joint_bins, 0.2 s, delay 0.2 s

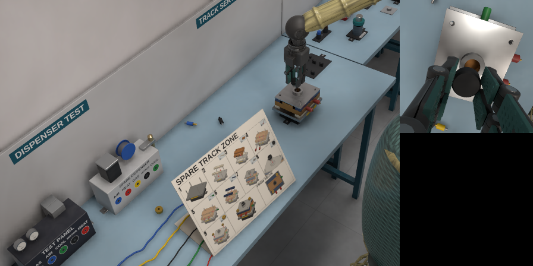R joints 130 38 46 109 -64 -66 -47, 708 -179 177, 0 0 -100, -98 -18 0, 31. Torso joints 644. Base. Camera -332 953 1440, 60 -38 -70, -62 -78 -11

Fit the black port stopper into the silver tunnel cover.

128 128 127 129 127 129 128 0 128 128 128 128
